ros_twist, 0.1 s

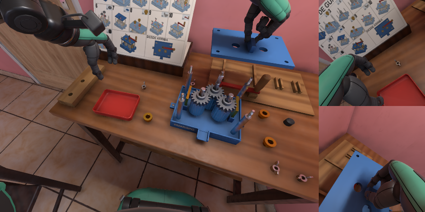R 556 -208 1047, 9 -1 -100, -20 -98 -1, 0, tips 15 36 124, 16 56 125, 6 45 63, -10 43 56, -22 42 51. L 461 207 992, 0 -1 -100, -99 16 0, 57, tips 15 -10 124, 24 -82 125, 7 -82 125, -10 -41 66, -21 -39 59. Base. Head 6 46. Camera 142 9 1265, 58 8 -81, 11 -99 -2

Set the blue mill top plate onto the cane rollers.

right_twist: {linear: {x: -0.107, y: 0.072, z: 0.046}, angular: {x: 0.00, y: 0.00, z: 0.00}}
right_gripper: {position: 0.000}
right_thumb: {thumb_x: 0.000, thumb_y: 0.000, thumb_z: 0.000}
right_index: {index_x: 0.000, index_y: 0.000, index_z: 0.000}
right_middle: {middle_x: 0.000, middle_y: 0.000, middle_z: 0.000}
right_ring: {ring_x: 0.000, ring_y: 0.000, ring_z: 0.000}
right_little: {little_x: 0.000, little_y: 0.000, little_z: 0.000}
left_twist: {linear: {x: 0.000, y: 0.000, z: 0.000}, angular: {x: 0.00, y: 0.00, z: 0.00}}
left_gripper: {position: 0.057}
left_thumb: {thumb_x: 0.000, thumb_y: 0.000, thumb_z: 0.000}
left_index: {index_x: 0.000, index_y: 0.000, index_z: 0.000}
left_middle: {middle_x: 0.000, middle_y: 0.000, middle_z: 0.000}
left_ring: {ring_x: 0.000, ring_y: 0.000, ring_z: 0.000}
left_little: {little_x: 0.000, little_y: 0.000, little_z: 0.000}
cmd_vel: {linear: {x: 0.000, y: 0.000}, angular: {z: 0.00}}
head: {pan: 0.00, tilt: 0.00}
